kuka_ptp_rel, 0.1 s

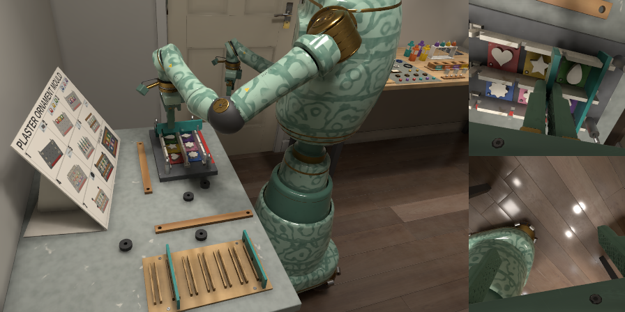R joints 7 5 22 103 134 135 109, 356 -384 -9, 0 0 -100, 0 -100 0, 110. L joints 54 29 -56 93 101 -127 -59, 480 169 113, -1 0 -100, 44 -90 -1, 5. Torso joints 376. Base. Camera 201 1098 679, 6 -82 -58, -99 -13 8

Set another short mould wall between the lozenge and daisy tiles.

L: PTP_REL {A1 -0.39, A2 -0.76, A3 0.00, A4 -1.07, A5 -1.30, A6 0.83, A7 -0.93}
L: GRIP(0.0)
